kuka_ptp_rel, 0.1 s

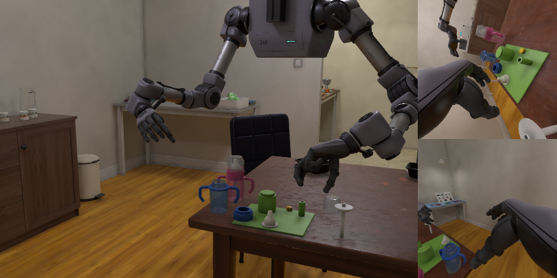R joints 23 6 81 72 -77 -28, 559 -88 233, -17 72 -68, 76 53 37, 96, tips 15 -12 123, 26 105 124, 5 106 125, -16 106 122, -40 102 103. L joints -13 41 82 -81 51 50, 420 353 137, 57 -1 -82, -10 99 -8, 60, tips 15 -9 125, 24 -84 125, 5 -84 125, -11 -40 66, -27 -37 60. Torso joints 638. Base. Camera 1399 869 475, -72 -67 -19, -68 73 0

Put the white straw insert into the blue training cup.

L: PTP_REL {A1 -0.01, A2 1.61, A3 -2.52, A4 2.72, A5 1.36, A6 -2.23}
